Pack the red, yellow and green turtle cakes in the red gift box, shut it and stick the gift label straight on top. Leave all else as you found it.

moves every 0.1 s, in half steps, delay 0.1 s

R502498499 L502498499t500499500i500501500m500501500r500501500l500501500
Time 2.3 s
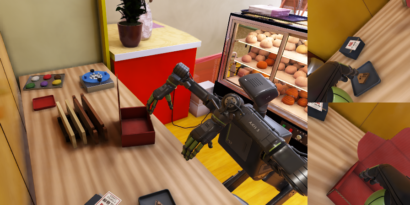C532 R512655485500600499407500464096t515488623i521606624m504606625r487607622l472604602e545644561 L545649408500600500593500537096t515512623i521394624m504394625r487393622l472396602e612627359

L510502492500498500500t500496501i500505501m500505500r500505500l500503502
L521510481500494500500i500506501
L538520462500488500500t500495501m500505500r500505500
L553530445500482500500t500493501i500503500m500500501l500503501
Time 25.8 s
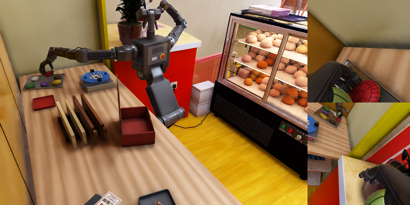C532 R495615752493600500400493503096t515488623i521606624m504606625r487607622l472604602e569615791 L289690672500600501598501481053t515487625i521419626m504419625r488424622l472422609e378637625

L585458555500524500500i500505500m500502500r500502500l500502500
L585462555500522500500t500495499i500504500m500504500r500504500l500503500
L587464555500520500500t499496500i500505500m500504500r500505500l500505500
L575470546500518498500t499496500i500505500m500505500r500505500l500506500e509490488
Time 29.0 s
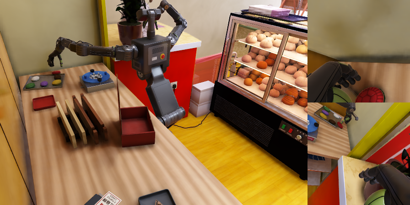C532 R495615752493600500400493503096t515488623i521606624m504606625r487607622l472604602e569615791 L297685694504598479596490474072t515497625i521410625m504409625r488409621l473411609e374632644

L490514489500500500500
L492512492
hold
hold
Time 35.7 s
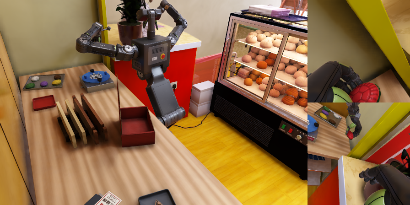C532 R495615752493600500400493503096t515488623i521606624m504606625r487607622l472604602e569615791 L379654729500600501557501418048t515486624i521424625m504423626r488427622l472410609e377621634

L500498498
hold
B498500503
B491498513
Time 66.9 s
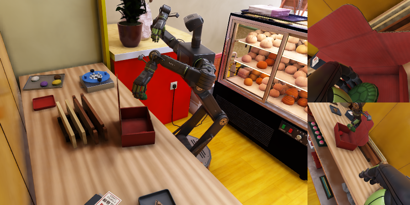C532 R514615663497600494457493410096t515488623i521606624m504606625r487607622l472604602e509615746 L482655521499600500568500574047t516484624i521422625m504421625r488423622l472425610e569622508

L458562438500490502500e483514502
L461560441500488502500
L466556448500488502500
L476546465498490501500
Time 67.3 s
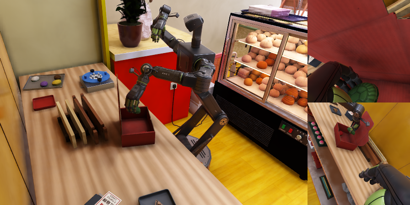C532 R514615663497600494457493410096t515488623i521606624m504606625r487607622l472604602e509615746 L473669507500600501561500579047t516484624i521422625m504421625r488423622l472425610e564626508

L488534482498492501500
L495516495
hold
hold
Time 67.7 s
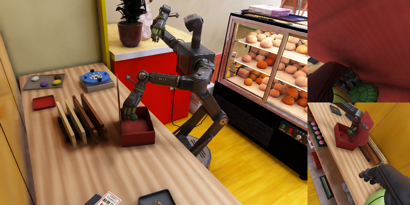C532 R514615663497600494457493410096t515488623i521606624m504606625r487607622l472604602e509615746 L470676503499600500557501582047t516484624i521422625m504421625r488423622l472425610e561629509

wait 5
L504496501
hold
hold
hold
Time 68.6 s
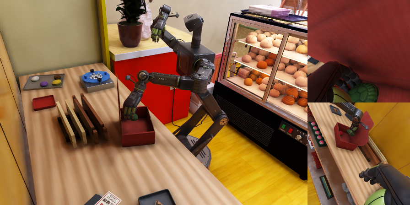C532 R514615663497600494457493410096t515488623i521606624m504606625r487607622l472604602e509615746 L470676503499600500558501582047t516484624i521422625m504421625r488423622l472425610e561629508

L501514502502498500500
L501532502
L502544500
L502550500
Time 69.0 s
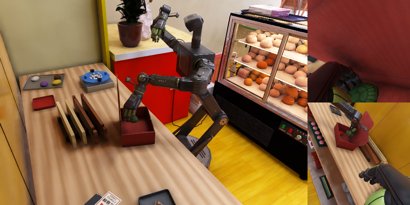C532 R514615663497600494457493410096t515488623i521606624m504606625r487607622l472604602e509615746 L470681503499600500557500582047t516484624i521422625m504421625r488423622l472425610e561630508

L502552500
L501552502e496510501
L501548502e496510501
L502540500
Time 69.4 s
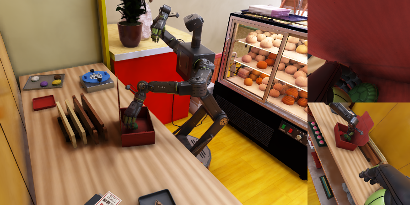C532 R514615663497600494457493410096t515488623i521606624m504606625r487607622l472604602e509615746 L470693503499600500557500582047t516484624i521422625m504421625r488423622l472425610e561634508

L502532500
L502522500t499496500i500502500r500501500
L501508502t500499500i500501500m500501500
Lt500501500i500499500m500499500r500499500l500499500
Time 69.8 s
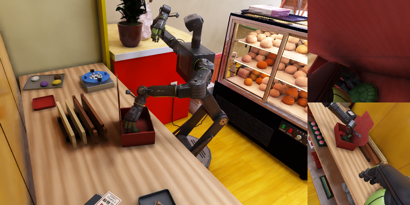C532 R514615663497600494457493410096t515488623i521606624m504606625r487607622l472604602e509615746 L470699503499600500557500582047t515484624i521422625m504421625r488423622l472425610e560637508

Lt500503500i500497500m500496500r500496500l500496500
Lt500505500i500494500m500494500r500494500l500494500
L502498500t500509500i500492500m500493500r500490500l501491500
Lt500507500l501493500
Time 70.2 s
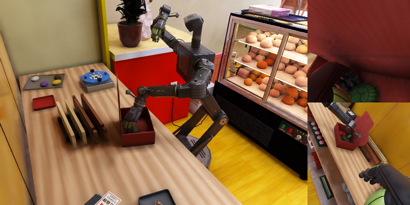C532 R514615663497600494457493410096t515488623i521606624m504606625r487607622l472604602e509615746 L470699503499600500557500582056t515488624i521418625m504416626r487419622l472420610e560637508

Lt500504500m500498500
Ll500497500
Ll499497499
hold
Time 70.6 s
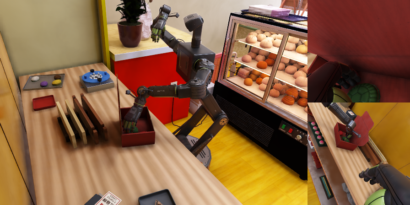C532 R514615663497600494457493410096t515488623i521606624m504606625r487607622l472604602e509615746 L470699503499600500557500582065t515493624i521413625m504413626r487412622l473412610e560637508

hold
L502478500l500497499
L502456500t500503500i500497500m500497500r500497500l499494498
L503428503500502500500
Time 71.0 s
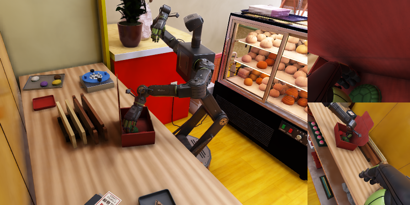C532 R514615663497600494457493410096t515488623i521606624m504606625r487607622l472604602e509615746 L470696503499600500557500582066t515494624i521413625m504413626r487412622l473413610e560637508

L506410510
L512404528500506500500e510462501
L521414549500508500500
L531434572498510500500
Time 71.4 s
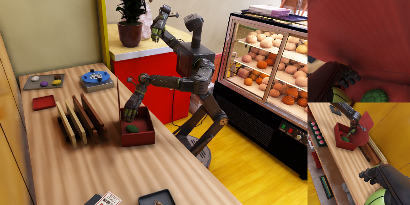C532 R514615663497600494457493410096t515488623i521606624m504606625r487607622l472604602e509615746 L472678507499600500559501580071t515496624i521411625m504410626r487410622l473411609e562631508

L537456588500510498500
L540466595500510498500
L541470597500510500500l500497499
L539472599500510500500e492478506
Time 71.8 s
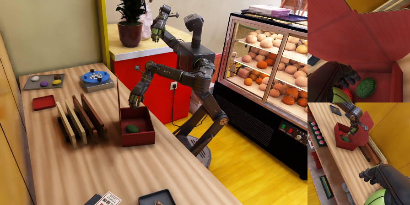C532 R514615663497600494457493410096t515488623i521606624m504606625r487607622l472604602e509615746 L480669526499600500565501576071t515496624i521411625m504410626r487410622l473411609e565626508

L539474599500510498500e485476509
L539476597500508498500e478474513
L537476590502508499500
L530480569502508499500
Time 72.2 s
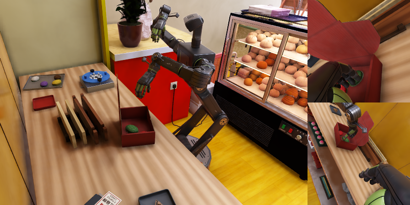C532 R514615663497600494457493410096t515488623i521606624m504606625r487607622l472604602e509615746 L488664546499600499570501571071t515496624i521411625m504410626r487410622l473409609e562622510

L521488547
L513492524500502500500
hold
L502498500
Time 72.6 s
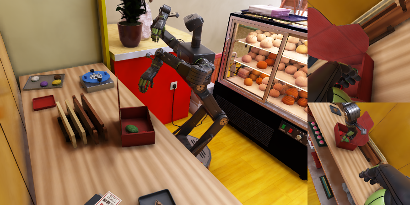C532 R514615663497600494457493410096t515488623i521606624m504606625r487607622l472604602e509615746 L492661555499600500572501569071t515496624i521411625m504410626r487410622l473409609e558619512

hold
hold
hold
B501500498
B505499491
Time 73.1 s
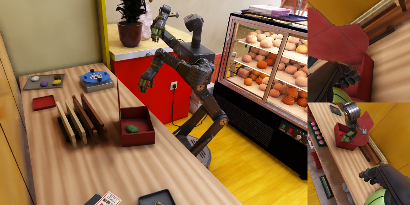C532 R514615663497600494457493410096t515488623i521606624m504606625r487607622l472604602e509615746 L491661555499600500572501569071t515496624i521411625m504410626r487410622l473409609e558619512

B512497480
B518495468
B524494458
B529493449
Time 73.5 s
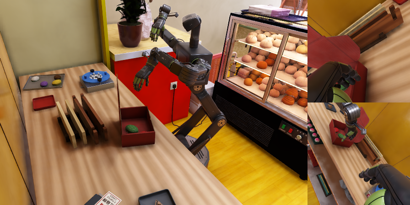C532 R511614667496600494450493414096t515488623i521606624m504606625r487607622l472604602e510615750 L481661561499600500577501564071t515496624i521411625m504410626r487410622l473409609e546619514

B534491441
B538490435
B541489429
B543488424
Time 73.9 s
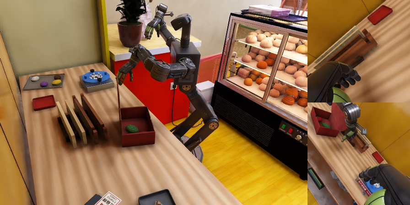C532 R501615680495600495435493424096t515488623i521606624m504606625r487607622l472604602e516615760 L452661581499600500588501548071t515496624i521411625m504410626r487410622l473409609e511619522

B544487422
B544487422
B544488422
B543488423
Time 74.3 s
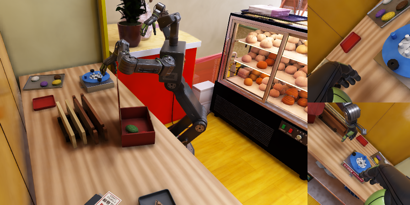C532 R493615699494600496419493442096t515488623i521606624m504606625r487607622l472604602e526615773 L422662615500600500596500526071t515496624i521411625m504410626r487410622l473409609e466619542

B542488427
B539489432
B535491439
B530492446
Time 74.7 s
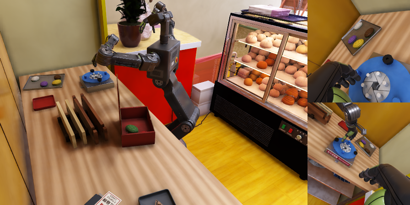C532 R489615718494600497408493460096t515488623i521606624m504606625r487607622l472604602e539615783 L402661651500600500600500505071t515496624i521411625m504410626r487410622l473409609e428618571

B525494455
B520495465
B515497475
B508498486
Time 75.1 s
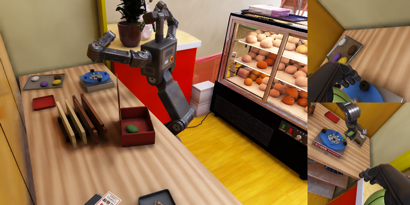C532 R490615729493600498404493472096t515488623i521606624m504606625r487607622l472604602e548615787 L395661673499600500600501492071t515496624i521411625m504410626r487410622l473409609e409618593

hold
hold
L486500490500502500500 B500500500
L464504487500504500500
